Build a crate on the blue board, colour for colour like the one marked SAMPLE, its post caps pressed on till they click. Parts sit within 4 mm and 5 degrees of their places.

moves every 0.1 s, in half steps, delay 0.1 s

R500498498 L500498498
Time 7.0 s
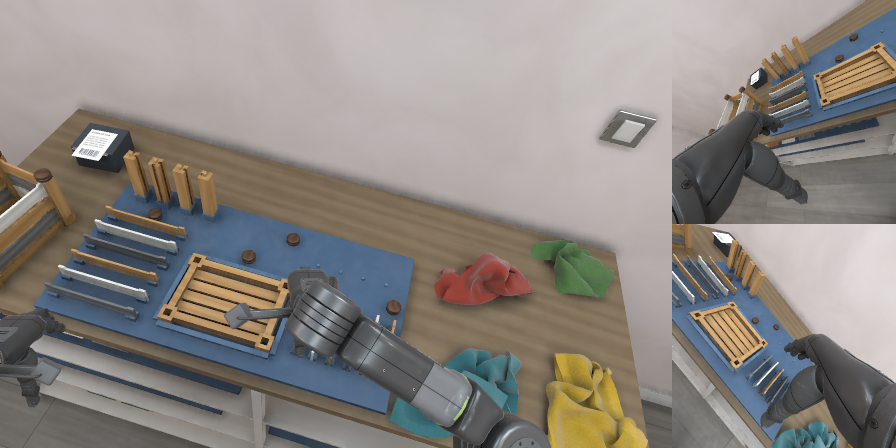C550 R507672341500600500492500600096t515488623i521606624m504606625r487607622l472604602e575657288 L408688324500600500508500400096t515512623i521394624m504394625r487393622l472396602e348672264

B503502498
B511506491
B522511482
B533517474
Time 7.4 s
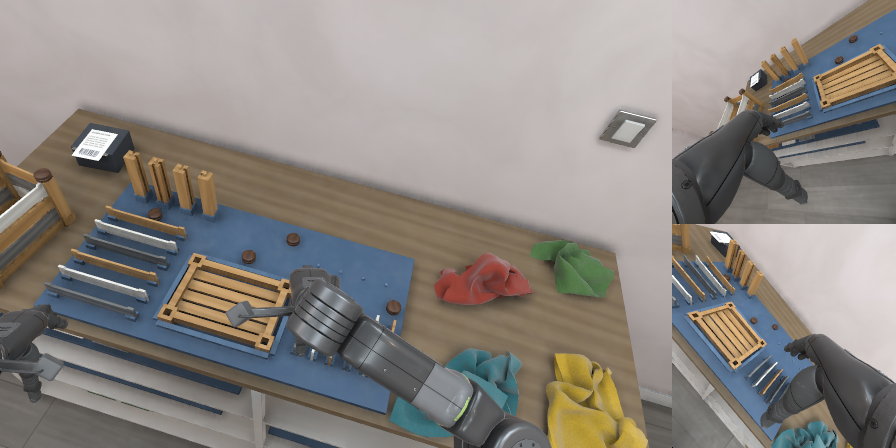C550 R507672341500600500493500600096t515488623i521606624m504606625r487607622l472604602e574657289 L409687325500600500507500400096t515512623i521394624m504394625r487393622l472396602e347672267

B543521468
B550524462
B554526458
B557528456
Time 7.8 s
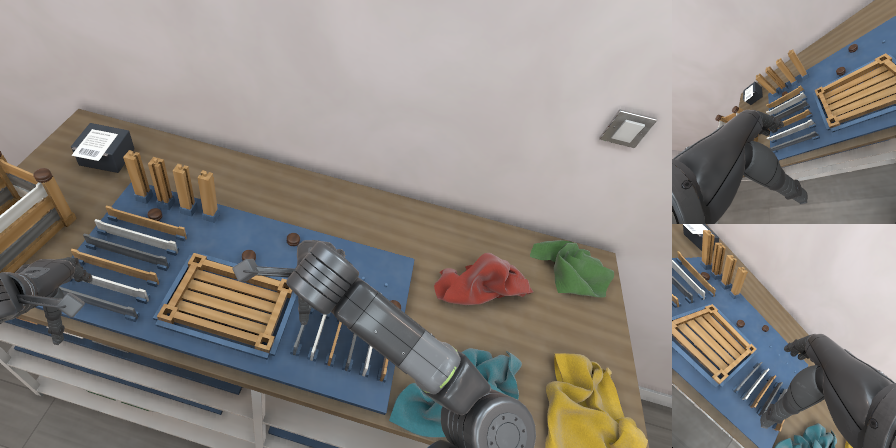C550 R510672358500600500504500600096t515488623i521606624m504606625r487607622l472604602e572657296 L410688353500600500496500400096t515512623i521394624m504394625r487393622l472396602e343673295

B557527457
B555526457
B550524461
B544521466
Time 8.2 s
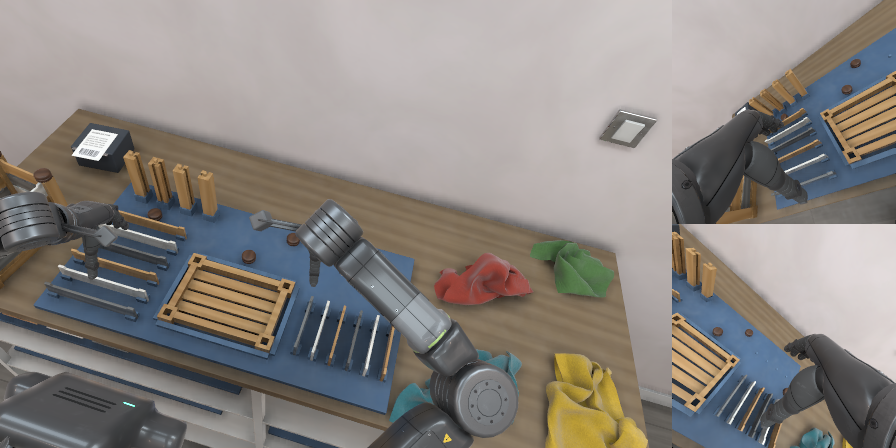C550 R515672374500600500516500599096t515488623i521606624m504606625r487607622l472604602e569657306 L415688380500600500484500401096t515512623i521394624m504394625r487393622l472396602e343672335

B535517473
B524513481
B514508489
R501496491
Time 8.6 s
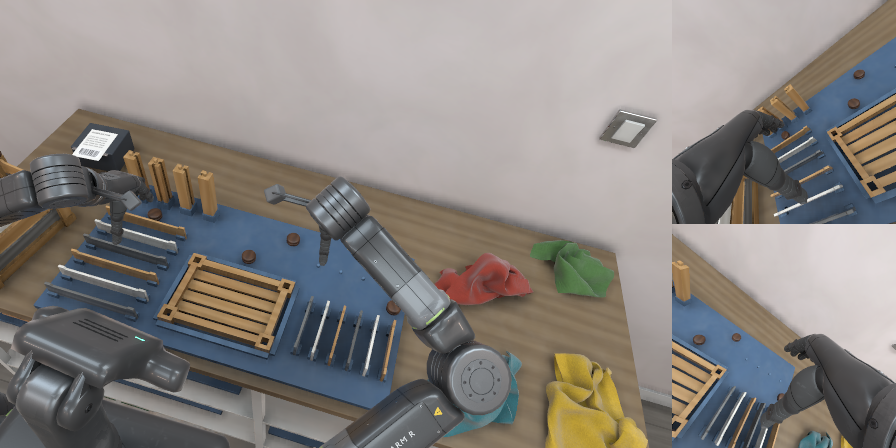C550 R520672385500600500525500597096t515488623i521606624m504606625r487607622l472604602e568657312 L422688401500600499475499403096t515512623i521394624m504394625r487393622l472396602e345672361

hold
hold
hold
hold
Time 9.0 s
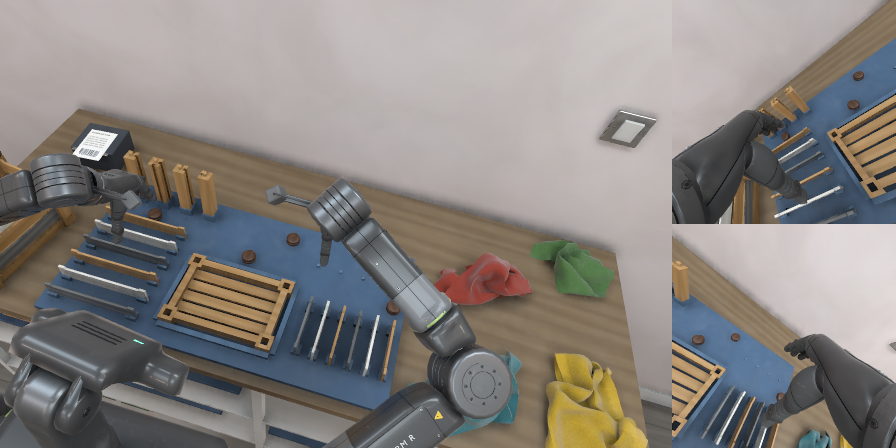C550 R521672384500600500525500597096t515488623i521606624m504606625r487607622l472604602e568657313 L422687400500600500475500403096t515512623i521394624m504394625r487393622l472396602e345672363

hold
hold
hold
hold
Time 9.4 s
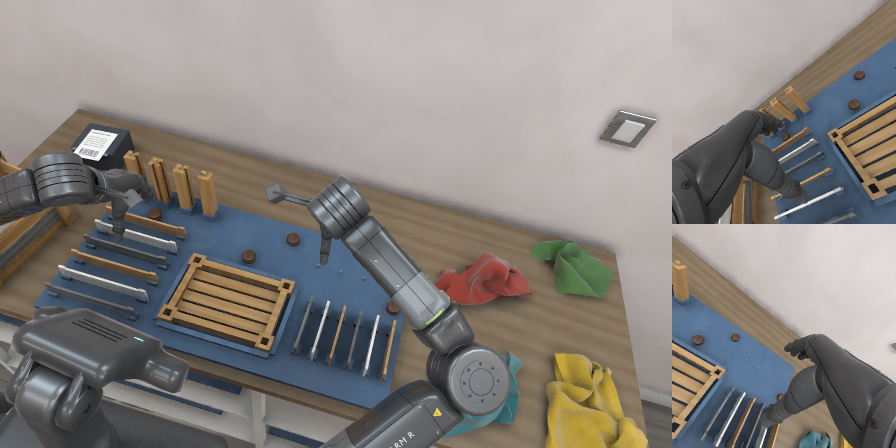C550 R521672385500600500525500597096t515488623i521606624m504606625r487607622l472604602e568657313 L422688401500600500475500403096t515512623i521394624m504394625r487393622l472396602e345672363

Lr500501500
Li501500500m501500500r500518501l500505503
Li502500500r500547490l503533506
Li502500500m502500500r502562461l507560489
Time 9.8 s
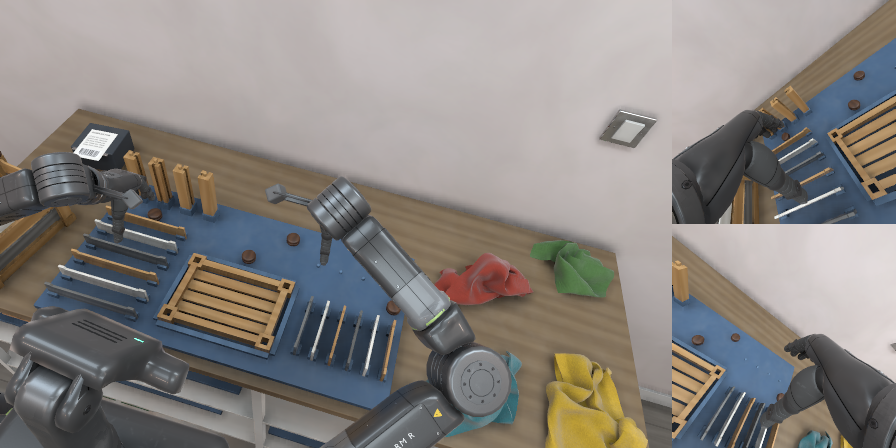C550 R521672385500600500525500597096t515488623i521606624m504606625r487607622l472604602e568657313 L422688401500600500475500403096t515512623i522395624m504394625r487405623l472399604e345672363

Lr503544450l507557460
Lr502518458l502530455
Ll501505469
Ll500499491
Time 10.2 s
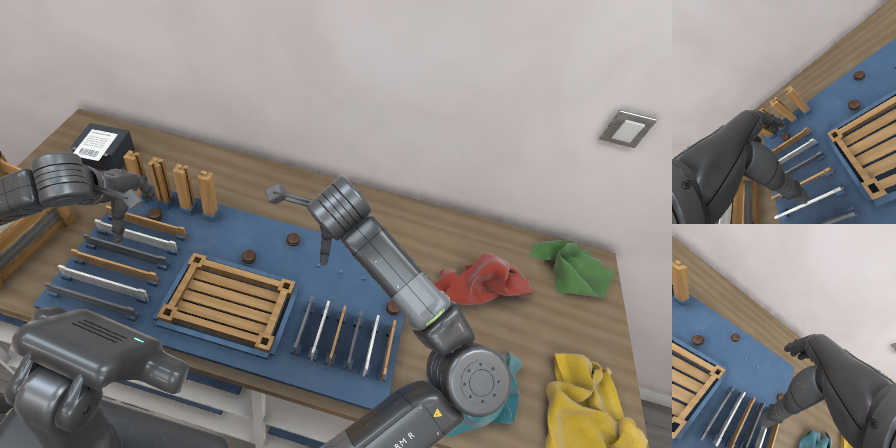C550 R521672385500600500525500597096t515488623i521606624m504606625r487607622l472604602e568657313 L422688401500600500475500403096t515512623i523394624m506394625r490460571l478462567e345672363

Lr500500497l501499496
Rr500499500
Ri501500500m501500500r500482501l500495503
Ri502500500r501452490l503467506 Ll500500499
Ri502500500m502500500r502438461l507440489
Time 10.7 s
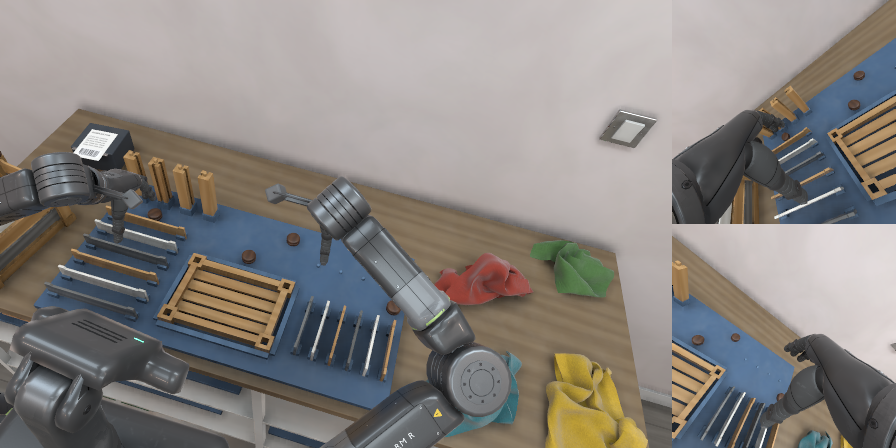C550 R521672385500600500525500597096t515488623i522605624m504606625r488595623l472601604e568657313 L422688401500600500475500403096t515512623i523394624m506394625r490460566l479461560e345672363

Rr502456449l507443460
Rl502471455
Rr501498481
Rl501501489
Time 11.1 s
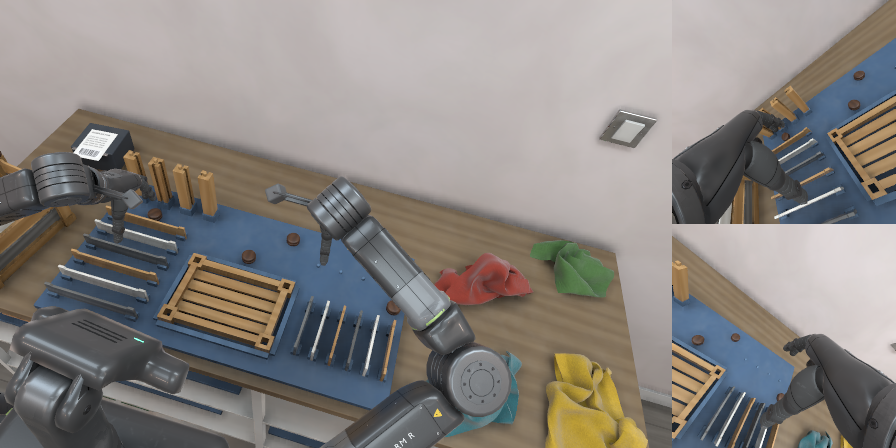C550 R521672385500600500525500597096t515488623i523606624m506606625r490540574l478538571e568657313 L422688401500600500475500403096t515512623i523394624m506394625r490460566l478461560e345672363

R497500499501500502500t500502501i501495501m500498500r500500495l501500495 L500498500t500498501i501505501m500502500
R481500496499496513500t500507501i500489501m500492500 L508502516t500493501i501511501m500508500
R461502494496490527500t500511501i500486501m500488500 L518504536t500489501i500514501m500512500
R435500493494486545500t500513501i500488500m500488500 L531508563t500488501i500512500m500512500
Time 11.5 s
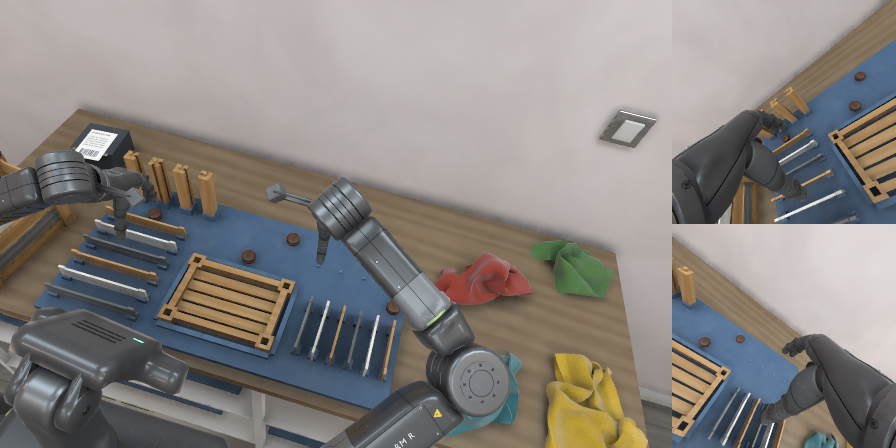C550 R518673385493600499523502597091t515493624i523597626m506601625r490540566l479539560e568658313 L423688403500600500475500403092t515508624i524403626m506399625r490460566l478461560e346673364

R416492488492486561500t500512500i500489500m500488500 L541510585t500488500i500511500m500512500
R410476483491486572500t500512500i500489500m500488500 L550514601t500488500i500504500m500512500
R413462480490490575500t500512500i500489500m500488500 L553516610t500495500i500505500m500505500e572500536
R421444479487494578500t500512500i500490500m500488500 L555516614t500495500m500505500e579494534
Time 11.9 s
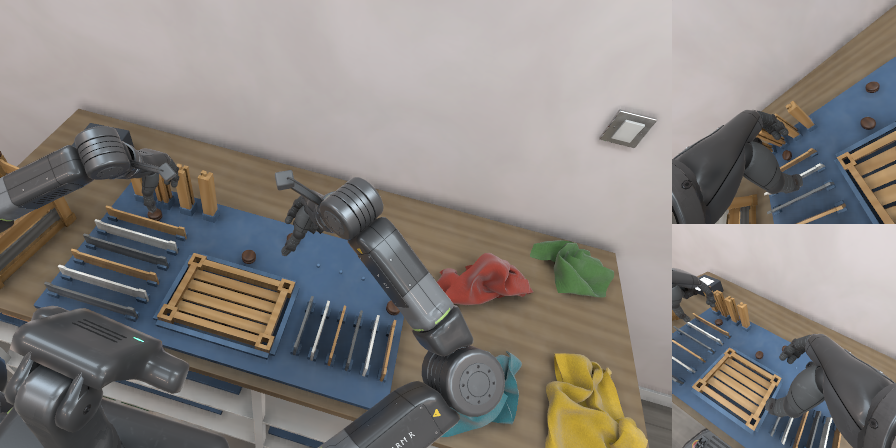C550 R499669382451587491508515598061t515508624i523582626m506585625r490540566l479539559e569665315 L432691423500600499475499403063t515493624i524414626m506415625r490460566l478461560e357674371

R430430480485496579500t500510500i500495500m500495500 L554514612t500492500i500505500m500504500r500500499
R445416485484500579500t500503500i500497500m500495500 L551516605504500499500t500499500i500501500m500502500r500500501
R460408490482502580500t500502500m500497500 L543518588t500495500i500503500m500503500r501500500
R478400498480506581500t500506499i500495499m500495499 L527524558t500502500i500499500m501500500r500500501
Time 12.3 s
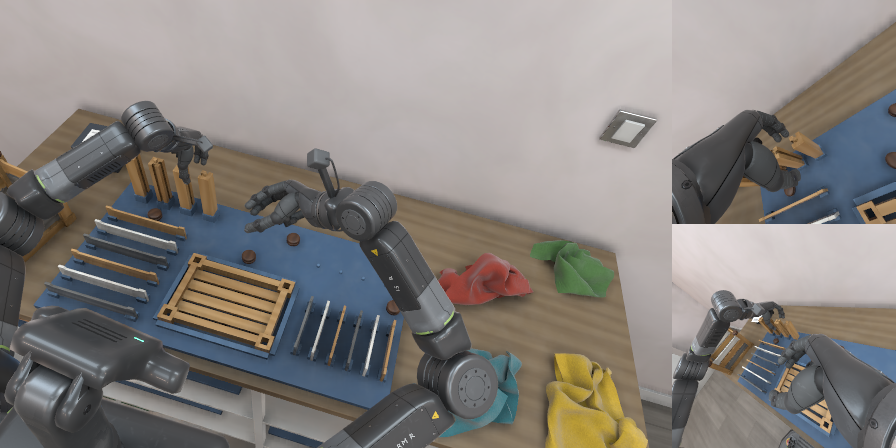C550 R484653379413546482495527596043t515518625i523575626m506576625r490540566l479539559e569672317 L443695446500600499475499403055t515488625i524418626m506418625r490460566l478461559e375673377

R493394503476508582500t500501500i500499500m500499500e503530501 L513530527t500501500
R508396510475510578500i500501500e504524499 L503522507m500499500
R524402517475512574500t500498500
R542408525472514573500
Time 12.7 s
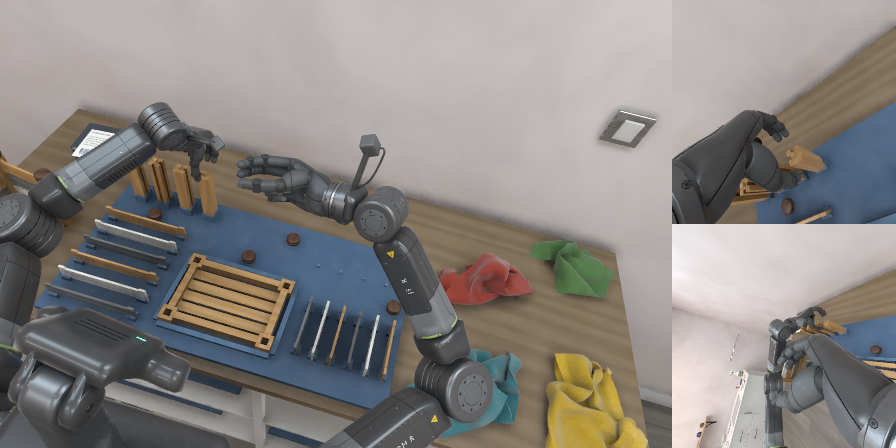C550 R483629381402488485482537591040t515519624i523574625m506574625r490540566l479539559e570678317 L446700452500600500475500403056t515489625i524418626m507418625r490460567l478461559e382675379

R555416530470514572500
R573424538469516574500
R586432546467518575500
R596448549464518574500
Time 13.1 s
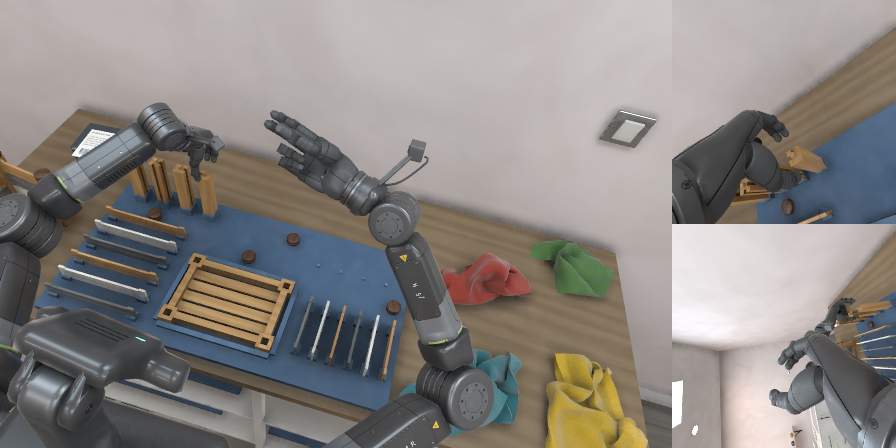C550 R497610389422438504470544585040t515519624i523574625m506575625r490540566l479539559e571681315 L446700452500600500475500403056t515489625i524418626m506418625r490460567l478461559e382675379

R598464548463518570500
R597484546463518564500
R594496543466516561500
R591510540466516556500
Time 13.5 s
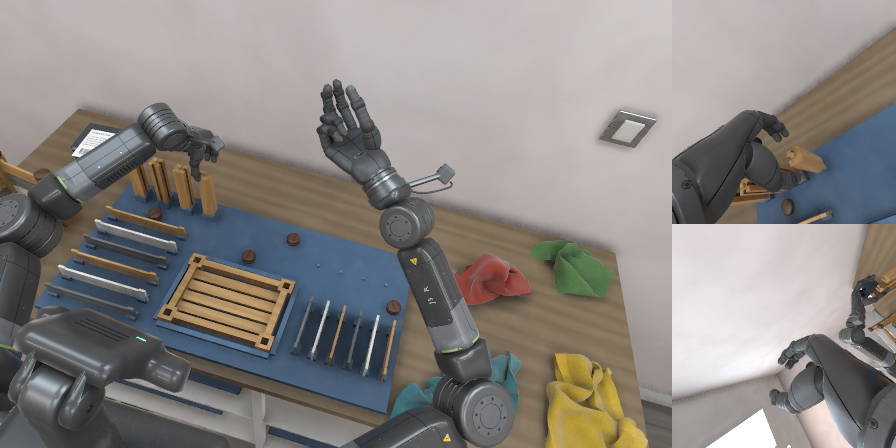C550 R520603401462413532457547577040t515519624i523574625m506575625r490540566l479539559e575676307 L446700452500600500475500403056t515489625i524418626m506418625r490460567l478461559e382675379

R592520539464516557500e507412440 L497498499
R590530534465516554500e500428451
R586544533464516550500e494440464
R572546526467512543500
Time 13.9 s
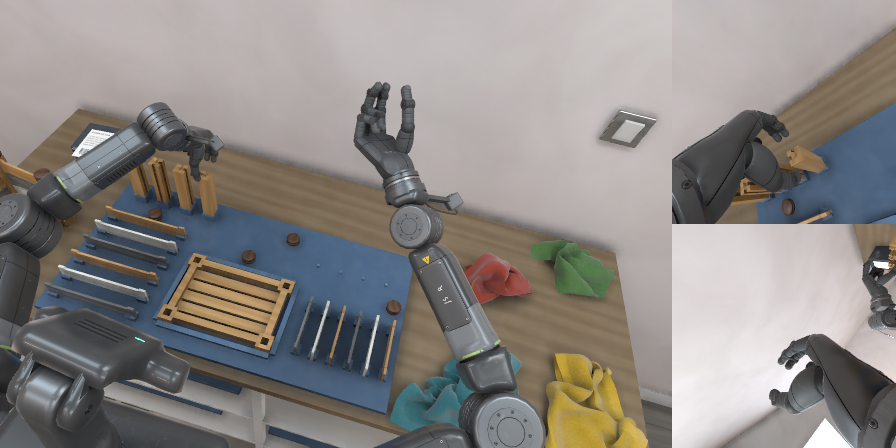C550 R541609410503417556446546571040t515519624i523574625m506575625r490540566l479539559e577660296 L446700452500600500475500403056t515489625i524418626m506418625r490460567l478461559e382675379

R554538518473510536500
R531526509482508524500
R510510503491504510500
hold
